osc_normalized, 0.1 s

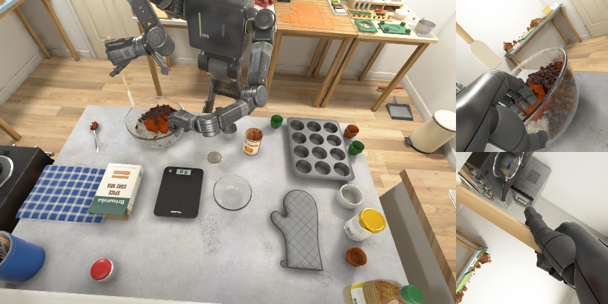R 490 -231 383, -35 -91 -23, 94 -33 -10, 0, tips 65 98 76, 23 44 58, 5 45 53, -13 42 47, -28 38 45. L 498 17 103, -11 -40 -91, 23 88 -42, 40, tips 15 -19 124, 21 -74 125, 4 -74 125, -12 -75 122, -28 -77 109. Base. Camera 1067 416 865, -55 -17 -82, -35 94 4

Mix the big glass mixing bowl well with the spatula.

[0.000, 0.000, 0.000, 0.000, 0.000, 0.000, 1.00, 0.000, 0.000, 0.000, 0.000, 0.000, 0.000, 0.000, 0.000, 0.000, 0.000, 0.000, 0.000, 0.000, 0.000, 0.000, 0.000, 0.000, 0.000, 0.000, 0.000, 0.000, 0.16, 0.000, 0.000, 0.000, 0.000, 0.000, 0.000, 0.000, 0.000, 0.000, 0.000, 0.000, 0.000, 0.000, 0.000, 0.000, 0.000, 0.000, 0.000]
